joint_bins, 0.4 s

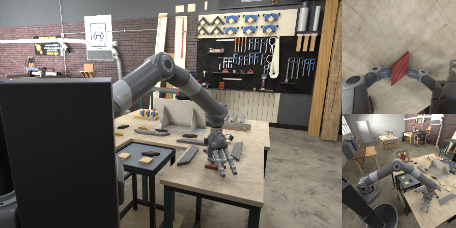R joints 47 58 -19 75 0 61 89, 385 -573 15, -7 0 -100, -99 -10 7, 34, tips 0 -29 158, 30 124 157, 0 28 160, -30 122 160. Torso joints 801. Base. Camera -585 -112 543, 95 -22 -24, -22 -97 1

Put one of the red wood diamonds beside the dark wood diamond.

128 127 128 129 128 128 128 52 128 127 128 128 123 132 128 127 127 128 123 132 128 128 128 128
